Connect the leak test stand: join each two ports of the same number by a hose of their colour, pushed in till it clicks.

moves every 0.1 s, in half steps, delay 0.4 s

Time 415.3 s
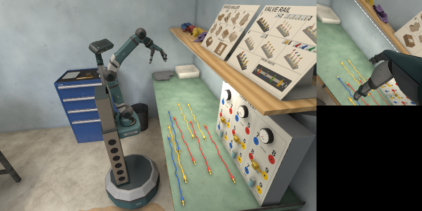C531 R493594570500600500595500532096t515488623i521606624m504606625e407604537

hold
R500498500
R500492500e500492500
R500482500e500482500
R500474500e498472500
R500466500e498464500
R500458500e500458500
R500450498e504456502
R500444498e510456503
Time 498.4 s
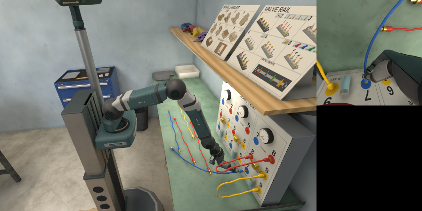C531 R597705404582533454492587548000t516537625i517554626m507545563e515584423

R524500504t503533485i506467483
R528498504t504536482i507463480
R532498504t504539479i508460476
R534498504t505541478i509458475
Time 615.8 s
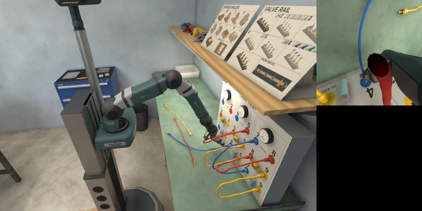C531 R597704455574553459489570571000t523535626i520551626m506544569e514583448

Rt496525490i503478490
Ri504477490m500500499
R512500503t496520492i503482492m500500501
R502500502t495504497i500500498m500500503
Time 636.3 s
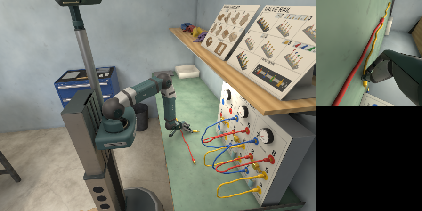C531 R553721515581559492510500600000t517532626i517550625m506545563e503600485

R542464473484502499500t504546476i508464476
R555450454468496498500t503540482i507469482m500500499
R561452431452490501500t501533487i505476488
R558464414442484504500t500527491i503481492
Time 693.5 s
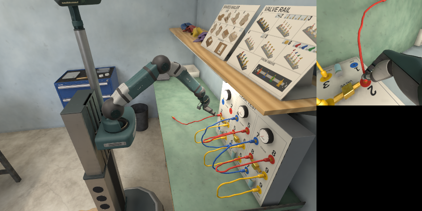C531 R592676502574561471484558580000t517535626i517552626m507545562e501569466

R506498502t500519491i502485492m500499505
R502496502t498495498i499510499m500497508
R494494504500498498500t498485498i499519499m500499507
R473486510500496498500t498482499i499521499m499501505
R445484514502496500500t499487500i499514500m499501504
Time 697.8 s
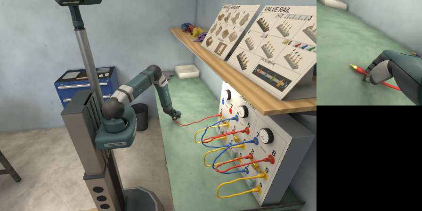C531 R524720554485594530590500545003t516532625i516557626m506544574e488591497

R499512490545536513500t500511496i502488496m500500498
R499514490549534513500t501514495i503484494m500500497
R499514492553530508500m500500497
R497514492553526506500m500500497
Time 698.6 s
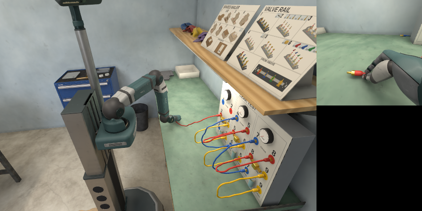C531 R524721553492569572599501511000t517535625i517554626m506544571e490601498

Rm500500497
Rm500500497
hold
Rm500501498
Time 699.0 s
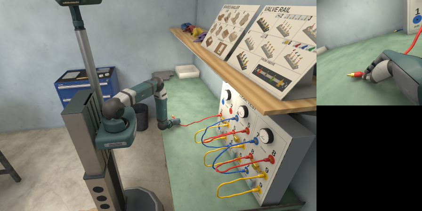C531 R524721553498550587600501502000t517535625i517553626m506544568e491611499

hold
Rt500517495i502485495
R502494498t501527489i504475488m500500501
R502478498t503539481i506464479
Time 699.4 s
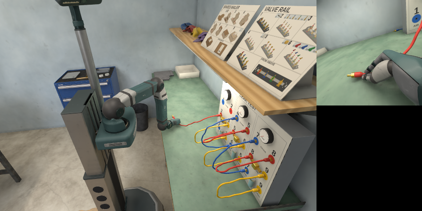C531 R524722553499548588600501501000t517534625i517552626m506544564e491612499

R509448487502506506500t503538482i506465480
R516424473505512514500t502530487i505472486m500501498
R525412454506520524500t501523492i504479491
R532416440508526529500
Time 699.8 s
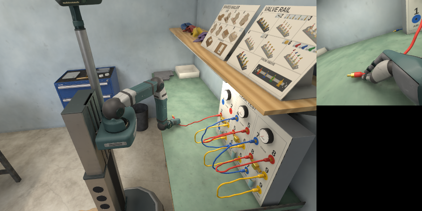C531 R524721553499549587600501501000t516535625i517552626m506545563e491611499

R539424429510530533500t502527489i505474488
R545432423512534533500t503531487i506471486m500499501
R546436418512536531500t503534484i507467482
R548440414512538531500t504538481i508464479
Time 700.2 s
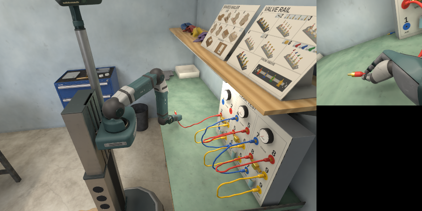C531 R528705546502546589599513491000t516535625i516553626m506546562e492596496

R548440414512538531500t505541478i509461476
R548440414512540529500
R548442414514540529500
R548442414514542527500
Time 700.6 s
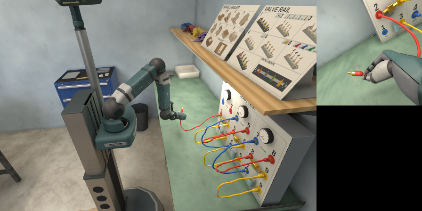C531 R537690530514540591588537470000t516535625i516553626m506545563e494577484

R550440414514542527500
R548440414514542527500
R548440416516542525500
R550442416516544523500
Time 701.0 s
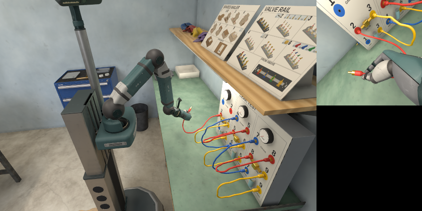C531 R547678513532536588567557453000t516535625i516553626m506545563e492561471

R556444418516544523500
R560446419516544523500
R567454423514542523500
R573462429514542521500
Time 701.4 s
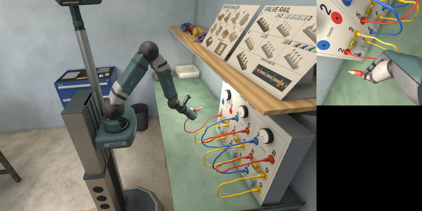C531 R557665496551534579539573444000t516535625i516553626m506545563e486549458

R574474441511532513500
R569484455504520506500
R552494468500510502500
R535500479t504540479
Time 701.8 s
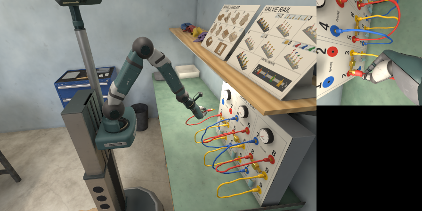C531 R570654479567536565508583445000t516535625i516553626m506545563e481542449

R517500489500502498500t504537482i508464480
R506502496t503530487i506471485m500501499
Rt501523491i504478490
Rt501522492i504479491
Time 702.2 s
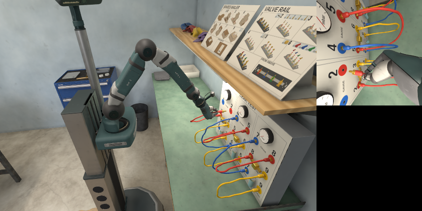C531 R582651472573537557497585448000t516535625i516553626m506545563e484544445

hold
hold
Rm500499501
hold
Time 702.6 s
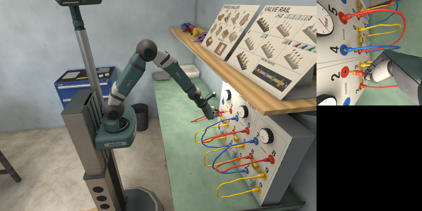C531 R584651470574537556497585448000t516536625i517553626m506546562e485545445

hold
R506502500498498502500
R510502501494494502500
R516502501492490503500
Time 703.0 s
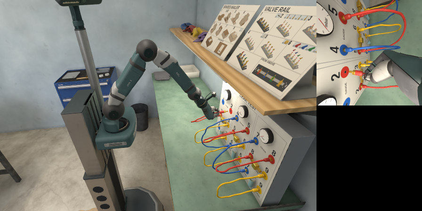C531 R584651470574537556497585448000t516535625i516553626m506546562e485545445

R518502499492490503500
R514500499494494502500
R508502499
R504502500
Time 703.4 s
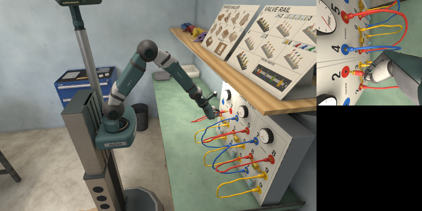C531 R586651470572539557498584445000t516535625i516553626m506545563e486545445

hold
hold
hold
R502504500
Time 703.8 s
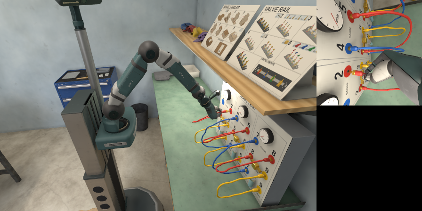C531 R588651471569542558499582442000t516535625i516553626m506545563e487546445

R504504500
R508504499
R510502499
R510498499
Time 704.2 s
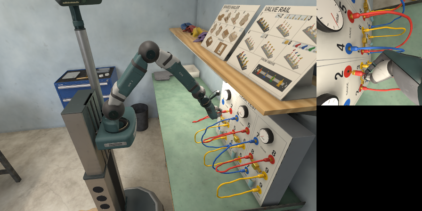C531 R588651470570542558499582442000t516535625i516553626m506545563e487546445

R510496499
R512498499
R518500501t502524491i505476490
R522500500t502527489i505473487
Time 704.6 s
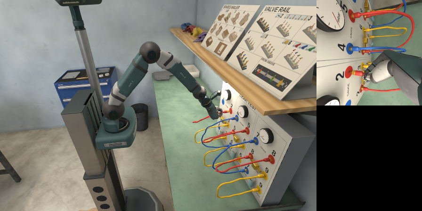C531 R590651470570542558499582442000t516535625i516553626m506545563e488547445

R524500502t503531486i506470484
R526502502t503535484i507467482
R528502502t504538481i508463479
R530502502502502498500
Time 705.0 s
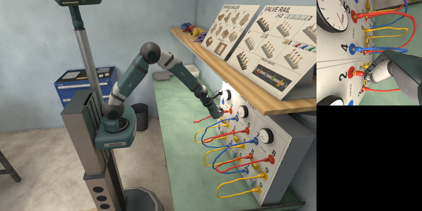C531 R592650470570542558499582442000t516535625i516553626m506545563e489548445

R534502504t503533485i507467483
Rt503529488i506472486m500500501
Rt503525490i505475489m500500502
Rt502520493i504480492m500499503
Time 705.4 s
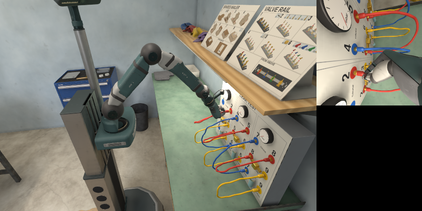C531 R594650471569543558499581442000t516535625i516553626m506545563e491549445

Rt502514496i503485495m500499503
Rt502509497i502489496m500499503
Rm500500503
Rm500500503
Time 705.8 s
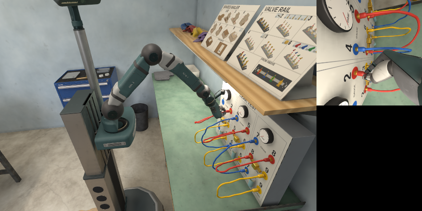C531 R595650471570542558498582442000t514536625i516553626m506545564e491550445

Ri502488496m500500503
R514504501t506506499i501491497
R506504502t506497500i500501499m500500503
R498504498t506489501i499512499m500500504
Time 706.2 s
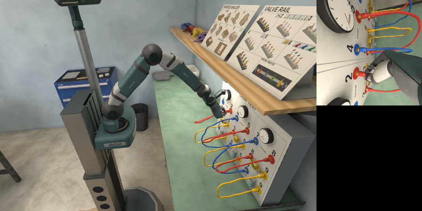C531 R596650470570542558498582442000t509538624i516555626m506544568e492550445

R492502497t506486501i499515499
R477500492i499514499
R463496489i500507500
R438492480i500502500
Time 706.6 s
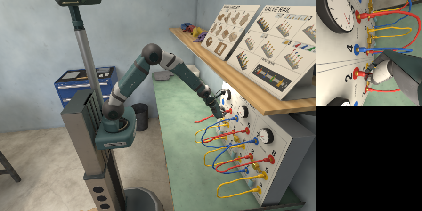C531 R596650471570542558498582443000t509537623i516555626m506543571e491549445

R410486472
R398482469490488497500
R404480473475466490500
R422482478463450487500
